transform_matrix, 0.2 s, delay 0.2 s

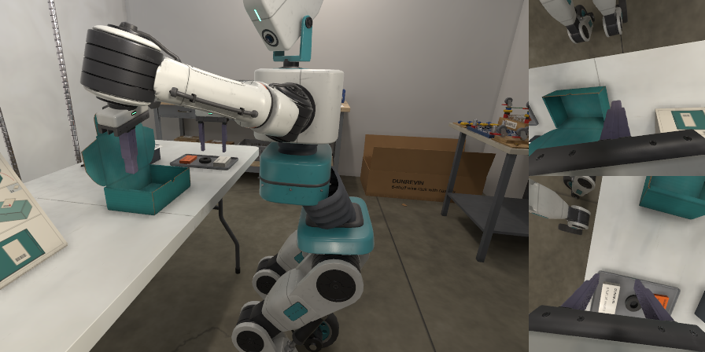R 429 -331 839, 1 -1 -100, 100 8 1, 81. L 444 199 917, 15 -19 -97, 0 98 -19, 0. Base. Camera -34 842 1157, 19 -92 -33, -98 -21 2
right matrix: -0.082 0.997 0.011 0.429 0.997 0.082 -0.009 -0.331 -0.010 0.010 -1.000 0.839; gripper: 0.081
left matrix: -0.989 0.002 0.147 0.444 -0.026 0.982 -0.186 0.199 -0.145 -0.188 -0.971 0.917; gripper: 0.000
base: 0.000 0.000 0.000

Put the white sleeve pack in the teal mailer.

right matrix: -0.050 0.999 -0.001 0.428 0.999 0.050 -0.005 -0.419 -0.005 -0.001 -1.000 0.801
left matrix: -0.986 -0.001 0.169 0.430 -0.025 0.990 -0.138 0.254 -0.167 -0.140 -0.976 0.925
